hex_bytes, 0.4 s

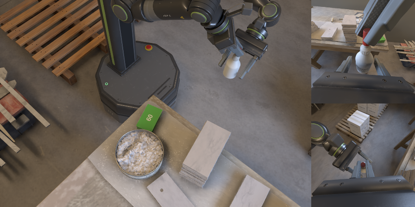R 253 677 571, 62 79 -2, -4 0 -100, 13. L 253 769 568, -54 52 -66, -77 1 64, 68. Camera 1698, 0 87 49, 100 0 0

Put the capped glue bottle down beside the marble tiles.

7AD86A7D07C77FE850FEF83F80C48180080080060D
